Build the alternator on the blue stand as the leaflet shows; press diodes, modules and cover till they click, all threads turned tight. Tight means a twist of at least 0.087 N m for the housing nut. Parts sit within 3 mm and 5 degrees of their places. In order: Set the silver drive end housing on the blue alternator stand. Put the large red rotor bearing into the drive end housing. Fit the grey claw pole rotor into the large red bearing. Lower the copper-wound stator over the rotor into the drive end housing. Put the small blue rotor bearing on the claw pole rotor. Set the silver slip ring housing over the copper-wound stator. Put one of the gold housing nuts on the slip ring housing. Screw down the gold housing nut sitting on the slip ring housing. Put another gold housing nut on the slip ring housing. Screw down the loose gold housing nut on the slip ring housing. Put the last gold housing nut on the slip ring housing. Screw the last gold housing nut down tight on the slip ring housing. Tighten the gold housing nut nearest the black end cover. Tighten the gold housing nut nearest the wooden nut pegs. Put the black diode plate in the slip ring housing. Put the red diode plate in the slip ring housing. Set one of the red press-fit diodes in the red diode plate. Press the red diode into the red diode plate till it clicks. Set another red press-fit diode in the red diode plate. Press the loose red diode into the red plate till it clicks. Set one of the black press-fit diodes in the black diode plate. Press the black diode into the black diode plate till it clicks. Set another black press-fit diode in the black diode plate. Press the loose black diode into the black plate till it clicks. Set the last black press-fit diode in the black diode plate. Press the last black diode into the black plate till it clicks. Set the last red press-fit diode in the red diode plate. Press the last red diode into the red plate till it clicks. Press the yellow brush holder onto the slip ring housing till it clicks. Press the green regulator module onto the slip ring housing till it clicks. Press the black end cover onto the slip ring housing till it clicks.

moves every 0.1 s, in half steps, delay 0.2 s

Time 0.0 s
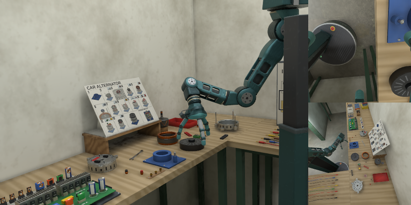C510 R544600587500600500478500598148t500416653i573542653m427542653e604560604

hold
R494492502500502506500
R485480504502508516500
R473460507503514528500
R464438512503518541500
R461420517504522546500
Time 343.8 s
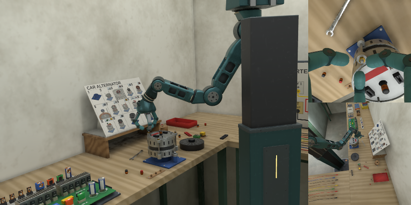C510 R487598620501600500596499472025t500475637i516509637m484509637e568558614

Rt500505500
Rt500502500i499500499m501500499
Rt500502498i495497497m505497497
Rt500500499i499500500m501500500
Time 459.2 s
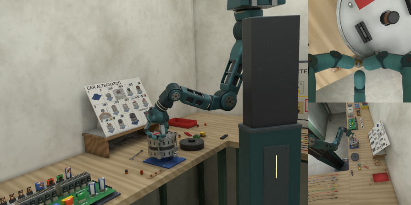C510 R500601588496599512598506483017t500483636i513508634m485509637e579562601

R496514507t500505500i498499503m505497500
Ri498499502
Rt500505500m505497499
Rt500499500i498499502m505497500
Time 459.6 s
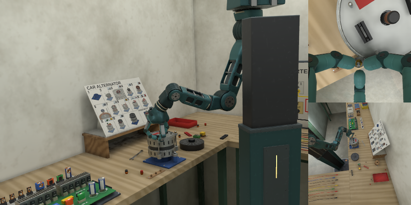C510 R501601588496599513598506482013t500486636i513507634m487507637e579562601

Rt500500499i498499502m505497500
hold
R495514505i498499502m502499500
Ri498499502m500500499
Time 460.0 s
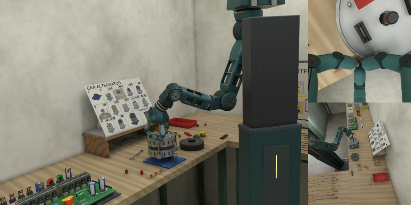C510 R501602588496599512598506482007t500485637i510506635m493504637e579562601

Ri497499501
Ri497498501
hold
Ri497498501
Ri497498501
hold
Ri496498500
hold
Rt500509495i490494492m510494492
Rt500517487i480488480m520488480
Rt500524479i473484466m528484466
R493514504498502499500
R493514504498516501500
R493514504498534501500
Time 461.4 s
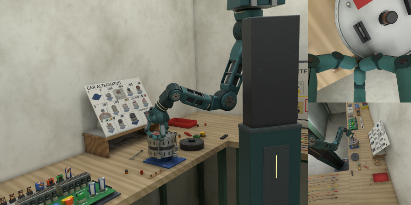C510 R501602589496599513598506482005t500485637i508504636m493504637e579562601

R493514506498544499500
R493512506498548499500
R495512505499550498500
R494514508499550498500
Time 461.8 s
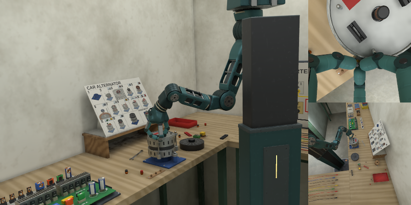C510 R501602588498599512591507460006t500485637i508505637m492504636e576561599

R496514507499550498500
R498514509501550498500
R498514509501550498500
R498512509501550498500
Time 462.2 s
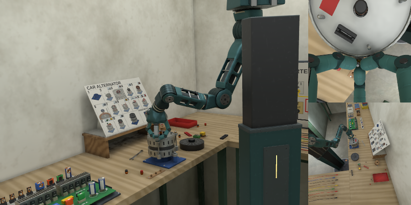C510 R500602588501599511573507432006t500486637i509505637m492504636e570557595

R501512510501550498500
R501512510499546498500
R503512510499532498500
hold
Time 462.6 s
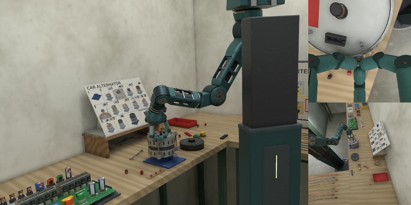C510 R500602588506599510546506411005t500487636i509505637m493504636e564553593

hold
R503506510t500519484i475486473m524486474
R503502510t500508495i489493492m511494492
R503496510t500499500i499500500m501500500
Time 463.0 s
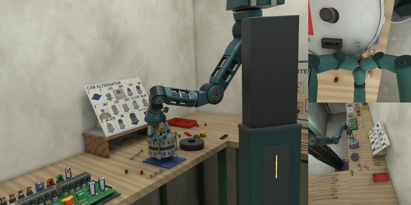C510 R500602588506599509539506408005t500487636i509505637m493504636e563552593

R503490510i501500500m499500500
R503486510t500497499i502501499m498501499
R502484506t500496500i503502500m499501499
Rt500494500i507504500m493504499
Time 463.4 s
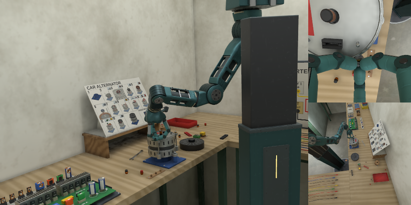C510 R500600589507599509538506408006t500486636i509505637m491505638e563552593

Rt500498501i505503500
Rm495503500
hold
R501496502t500499500i503501500m497502501
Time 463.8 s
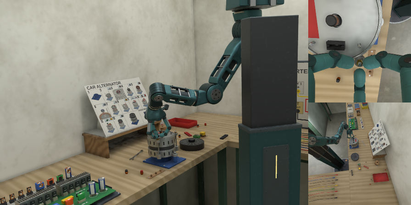C510 R500599589507599509537506407018t500481636i514508637m486508636e563552593

R505480511t500493500i507504500m493504501
R511464524500502500500t500487500i512507500m488507501
R523462556500506500500m490506500
R536470586499508502500
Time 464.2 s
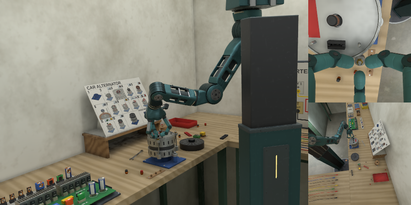C510 R501596591507599509537506407026t500478637i518511637m482511637e563552594

R547484603499510502500
R554498608499510502500
R557508605501510502500
R560512600500510500500
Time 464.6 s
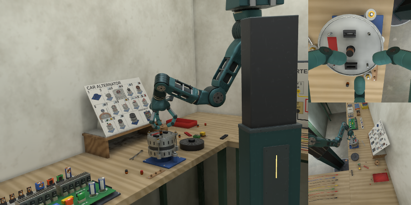C510 R509591609506600508531505405046t500469637i527516637m473515637e572559604

R563516595500510500500
R567520594499510502500
R573522592499510502500
R576524589501510502500
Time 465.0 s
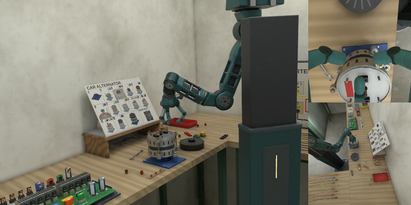C510 R522593631505600506523505403046t500469637i527516637m473515637e585565613

R579526584501510502500
R580526580501510502500
R583528577501510502500
R586530574501510502500
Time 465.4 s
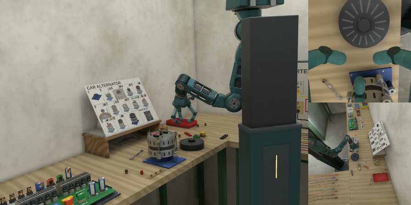C510 R539599650504600504516503401046t500469637i527516637m473515637e600568616

R590530571499510502500
R591530569499510502500
R592532564500512500500
R595536559500512500500
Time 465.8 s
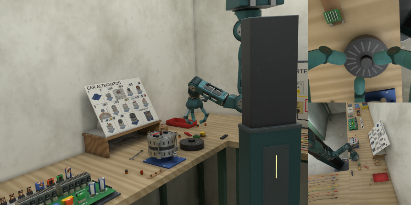C510 R558605666502600502508502400046t500469637i527516637m473515637e611569612

R596538555500510500500
R597538552501510502500
R594536547501510502500
R588534540498510501500
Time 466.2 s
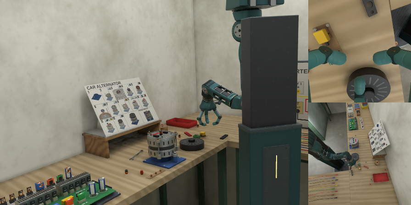C510 R578613679501600501500501400046t500469637i527516637m473515637e614569607

R566528530499508498500
R543520520500506500500
R521510509
hold
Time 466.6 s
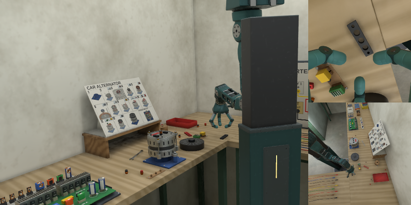C510 R595620687500600500493500400046t500469637i527516637m473515637e612569606

hold
hold
R498518501
R498536501
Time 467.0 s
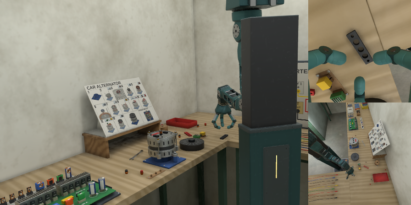C510 R597620687500600500492500400046t500469637i527516637m473515637e612569606

R498544501
R498540501
R500530500502498499500
R500522500
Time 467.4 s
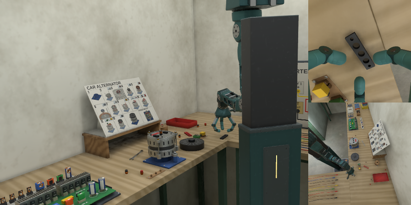C510 R596628688500600499492499400046t500469637i527516637m473515637e612569606

R499520498
R500520500
R500518500
R500516500
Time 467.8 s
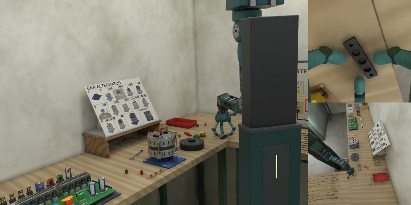C510 R596633687500600500493500400046t500469637i527516637m473515637e612569606

R500510500
hold
Ri497498499m503499499
Rt500503499i494497498m506497498
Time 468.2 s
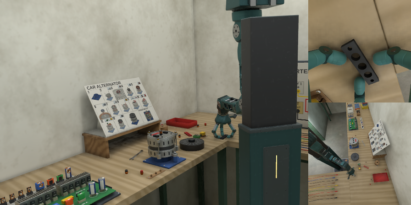C510 R596635688500600501493501400046t500469637i527516636m473515636e612569607

Rt500505498i491495496m509495496
Rt500506498i493496497
Ri495497499m505497499
Rt500503500
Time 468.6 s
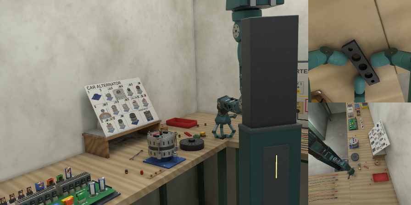C510 R596636688500600501493501400034t500472635i521512634m479512634e612569607

Rt500501501i499499501m501500501
hold
hold
Rt500502500i497498500m502499500
hold
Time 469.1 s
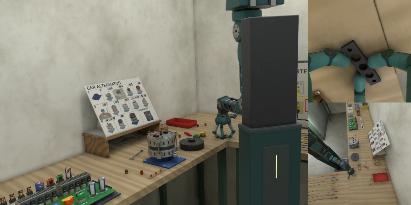C510 R596635688500600500493500400029t500476635i519511635m482511634e612569607

Rt500502500
Rt500502500m502499500
hold
hold
hold
Rm502499499
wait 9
R500498500
R500494500
R500490500
R498486501
R494478500i496498498
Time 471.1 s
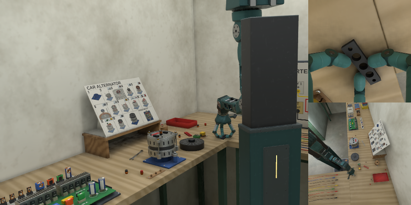C510 R596635687500600500493500400028t500477636i520511636m482510635e612569606

R485472500
R466462497500498500500
R445452496500496500500
R426442495500496500500
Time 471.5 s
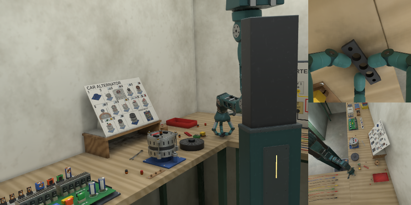C510 R594629687500600500493500400028t500477636i520511636m482510635e612569607

R414436494498494501500
R413438493498494501500
R419444493498496501500
R438458494498496501500
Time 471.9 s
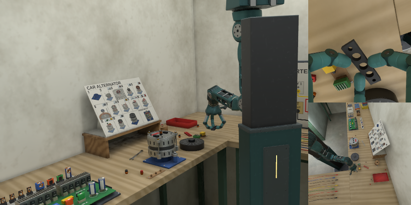C510 R577617686500600501497501400028t500477636i520511636m482510635e610569613

R458472497
R481486499
hold
hold
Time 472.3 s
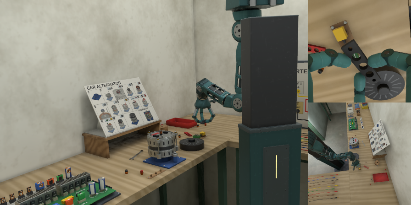C510 R565608685500600500499500400028t500477636i520511636m482510635e606569618

hold
hold
B499500501
B494500508
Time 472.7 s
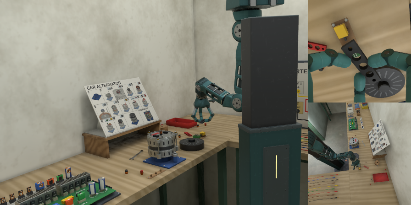C510 R565608685500600500499500400028t500477636i520511636m482510635e606569618

B484500522
R499498496 B472499542
R500496492502498499500 B463497563
R499496488 B456496575
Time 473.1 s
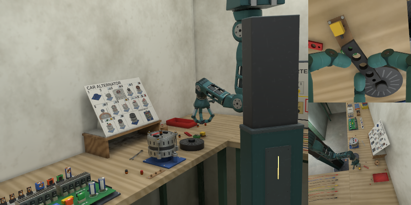C510 R563609678500600499503499400028t500477636i520511636m482510635e606569612

B450495579
B448495580
B449495578
B453495572
